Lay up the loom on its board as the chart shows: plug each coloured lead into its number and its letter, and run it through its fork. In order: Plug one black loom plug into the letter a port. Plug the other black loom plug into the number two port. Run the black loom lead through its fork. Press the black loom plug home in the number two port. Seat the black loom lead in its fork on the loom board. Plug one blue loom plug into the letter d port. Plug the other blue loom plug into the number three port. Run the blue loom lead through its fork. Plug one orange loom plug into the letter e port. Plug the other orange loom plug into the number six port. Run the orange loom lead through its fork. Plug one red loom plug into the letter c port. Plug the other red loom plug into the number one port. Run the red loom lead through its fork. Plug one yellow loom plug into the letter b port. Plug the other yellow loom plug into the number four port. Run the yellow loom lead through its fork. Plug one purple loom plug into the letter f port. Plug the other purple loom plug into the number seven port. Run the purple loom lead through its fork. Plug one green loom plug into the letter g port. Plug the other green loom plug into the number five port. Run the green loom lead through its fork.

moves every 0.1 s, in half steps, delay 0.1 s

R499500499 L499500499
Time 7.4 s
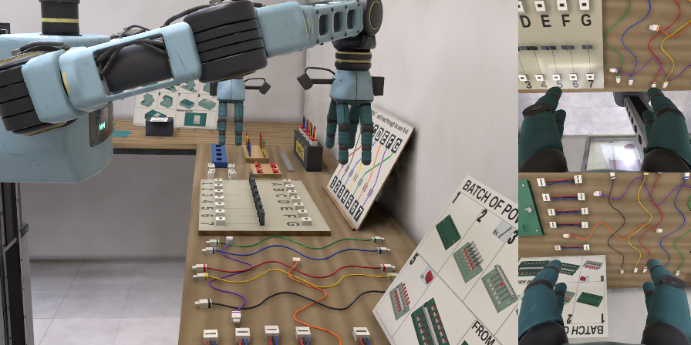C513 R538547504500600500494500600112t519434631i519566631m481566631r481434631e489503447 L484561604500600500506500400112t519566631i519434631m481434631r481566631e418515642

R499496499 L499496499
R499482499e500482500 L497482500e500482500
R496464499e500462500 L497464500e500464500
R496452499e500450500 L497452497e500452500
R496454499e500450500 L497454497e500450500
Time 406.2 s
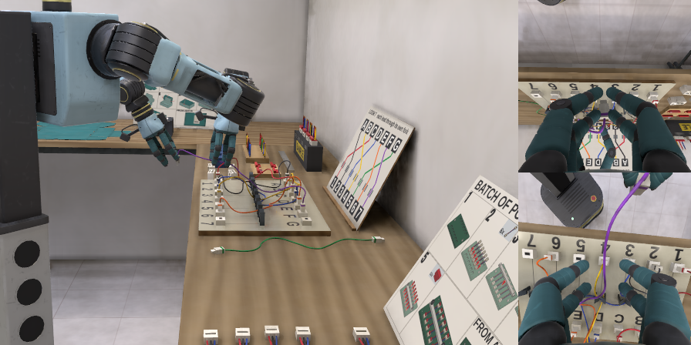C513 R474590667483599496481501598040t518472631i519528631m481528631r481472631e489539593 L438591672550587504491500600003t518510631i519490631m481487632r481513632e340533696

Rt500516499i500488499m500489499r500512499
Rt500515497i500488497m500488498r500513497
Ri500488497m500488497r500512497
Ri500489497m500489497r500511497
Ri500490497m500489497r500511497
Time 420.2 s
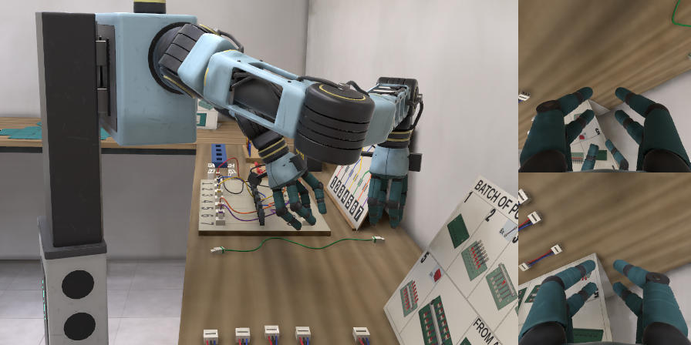C513 R560581517500600500538500593023t518480631i519520631m481520631r481480631e524528450 L528590543551585490556476579028t518521631i519477631m481478631r481522631e487542624

R478506482 L546510582559574490500t500497499i500504499m500504499r500497499
R477506481 L546510582561574492500t500495499i500508498m500508498r500492498
R477508481 L544510584561574492500t500504501i500497501m500496501r500503501
R477508484 L544510584562574493500t500504501r500504502
R477508484 L546510585564574494500i500495502
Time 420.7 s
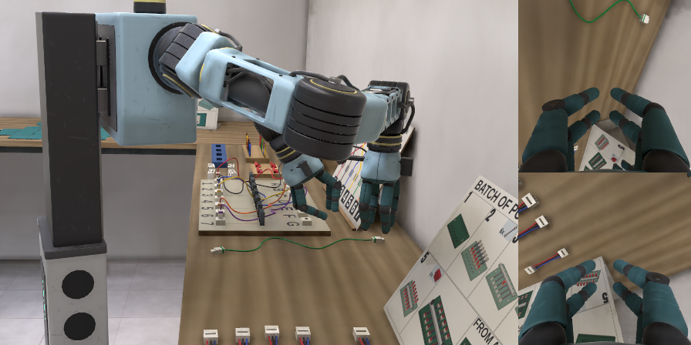C513 R555583513500600500538500593023t518480631i519520631m481520631r481480631e521526445 L538592562555584498582447520014t518516630i519485629m481486629r481515629e488528634

R478508482 L544510584564574497500m500497501
R478508482 L546508582565572498500
R478506482 L546508582565572501500
R476506482 L546508582565572501500
R476508482 L544510584567572503500
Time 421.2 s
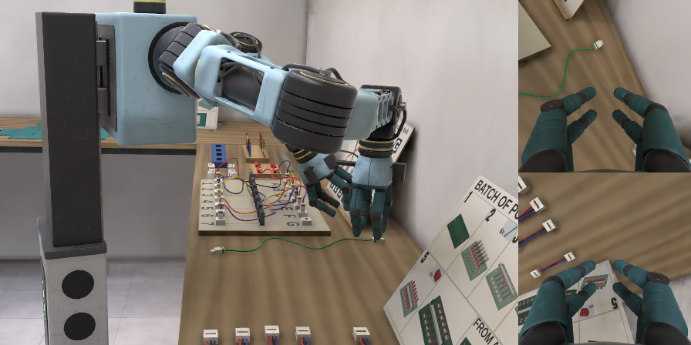C513 R551584510500600500538500593023t518480631i519520631m481520631r481480631e517523441 L549594580558581507572453449023t518520631i519481631m481481631r481519631e488515638

R477508481 L543512582565570504500
R480508483 L540516577564564503500
R483506486 L532534559555550494500
R487504490 L521554536545536485500
L509560514528520480500
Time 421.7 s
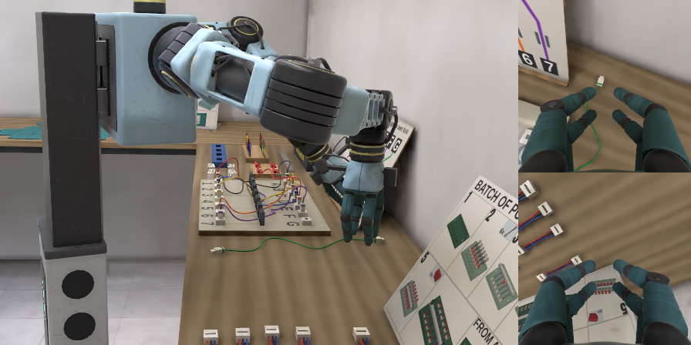C513 R547585506500600500538500593023t518480631i519520631m481520631r481480631e513520438 L559597598562577515534491407023t518520631i519480631m481481631r481519631e488507637

L500554500515508478500
L496536493
hold
L496506496500500497500
hold
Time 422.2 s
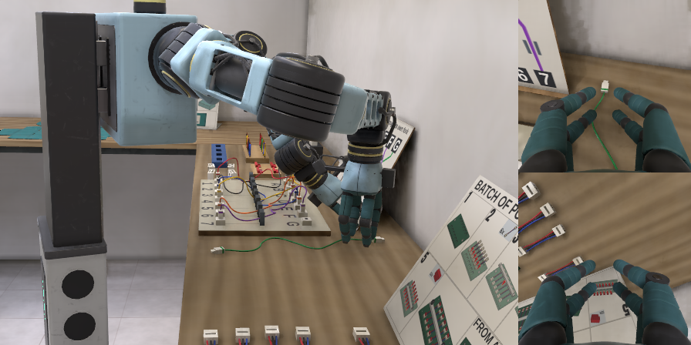C513 R546586505500600500538500593023t518480631i519520631m481520631r481480631e512519437 L560607599572567519525500403023t518520631i519480631m481481631r481519631e490516633

L497502500
L499502501
L506506503501500493500
L514510505502500486500
L528518508507498476500e498550490
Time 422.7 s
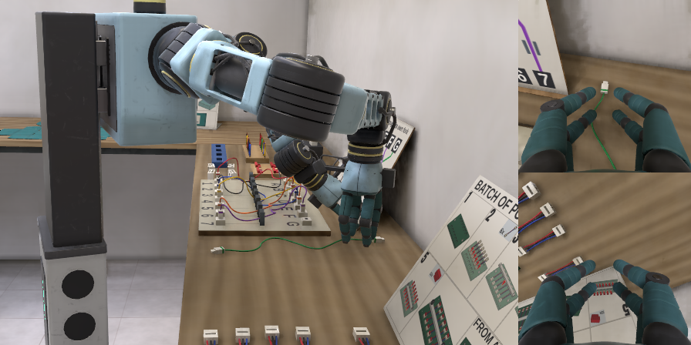C513 R546586505500600500538500593023t518480631i519520631m481520631r481480631e512519438 L561607599573565519525500403023t518520631i519480631m481481631r481519631e490517633

L540526510509498467500e494574486
L547532512510498460500e488592480
L546534513510500460500e484596476
L536534509508500469500e480586478
L521536507505500480500e477572481
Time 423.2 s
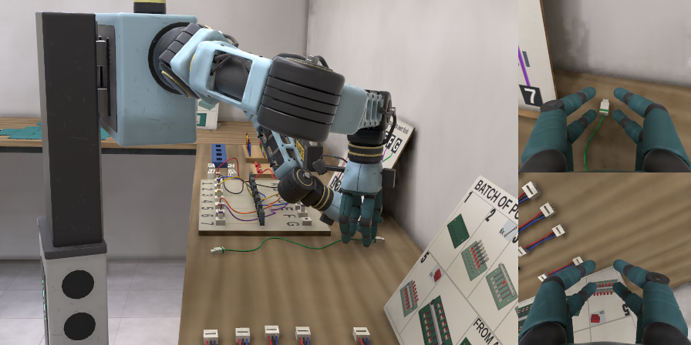C513 R546586505500600500538500593023t518480631i519520631m481520631r481480631e512519437 L571612602586544524527500404023t518520631i519480631m481481631r481519631e489532630

L510530504503500489500e480552486
L503524503e486536492
hold
hold
hold
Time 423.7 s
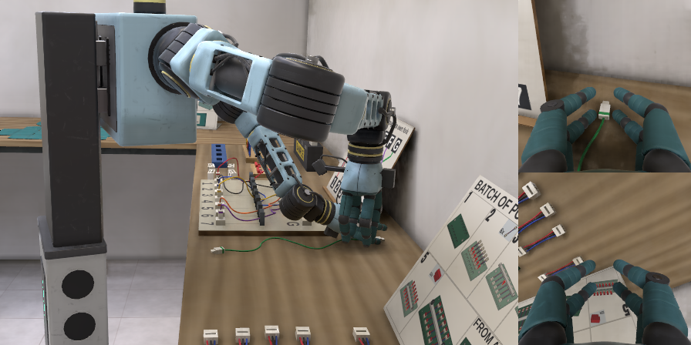C513 R546586505500600500538500593023t518480631i519520631m481520631r481480631e512519437 L574617602589538525527500404023t518520631i519480631m481481631r481519631e485543627

Lt500495500i500506500m500505500r500494500
hold
Lt500495500i500506500m500505500r500494500
Lt500495500i500506500m500505500r500494500
Lt500495500i500506500m500500499r500499500
Lt500495500i500506500m500500499r500500499
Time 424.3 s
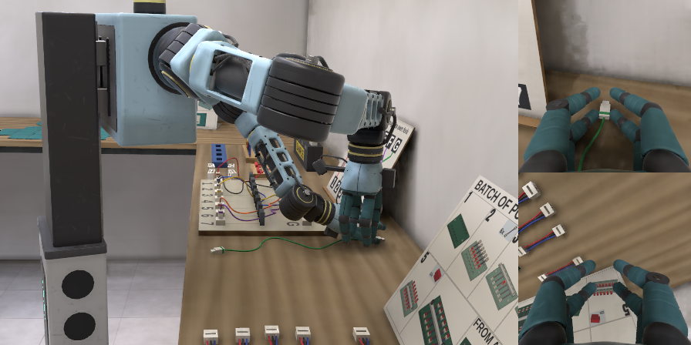C513 R546586505500600500538500593023t518480631i519520631m481520631r481480631e512519437 L574617602589538525527500404010t518514631i519487631m481485631r481514632e485543627

Lt500495500i500506500
Lt500495500i500505500
Lt500495500m500499500
Lt500495497i500510495m500509497r500489496
Lt500493495i500513492m500513495r500485494
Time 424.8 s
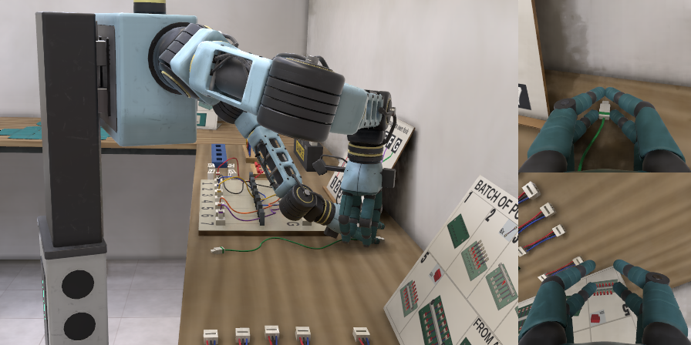C513 R546586505500600500538500593023t518480631i519520631m481520631r481480631e512519437 L574617602589538525527500404000t518507631i519493632m481484631r481515631e485543627

Lt500499499i500505497m500504499r500495499
Lm500504499r500496499
hold
Lt500499499i500503498
hold
L499500501497500500500
L499486501489498500500t500499500i500502499
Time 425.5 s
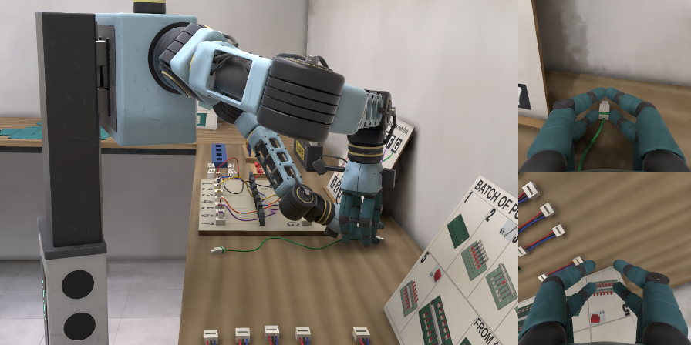C513 R546586505500600500538500593023t518480631i519520631m481520631r481480631e512519437 L574617602589538525527500404000t518508630i519494630m481485631r481513631e485543627

L499468504477494503500t500501500i500498500m500505499r500496499
L497444509458488507500t500502501i500496501m500505500r500497500
R494502503 L493424513441484510500m500506500r500496500
R489502512499498501500 L482424516431478512500m500507500
R484504523499494504500 L469434518425474514500m500507499r500494499
